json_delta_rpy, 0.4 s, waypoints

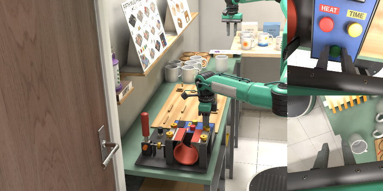R 454 -328 285, 0 -1 -100, 100 -8 0, 28. L 414 465 83, 1 1 -100, 9 -100 -1, 24. Base. Camera 69 1851 849, 38 -84 -39, -92 -38 -7

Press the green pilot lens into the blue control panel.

{"right": {"position": {"x": -0.4, "y": -1.0, "z": -0.3}, "rotation": {"roll": 0.3, "pitch": -0.3, "yaw": -0.1}}, "left": {"position": {"x": -0.5, "y": -1.0, "z": 0.8}, "rotation": {"roll": -0.3, "pitch": 0.4, "yaw": 0.2}, "grip": 0.35}, "base": {"forward": 0.0, "left": -0.7, "turn_left": 0.0}}
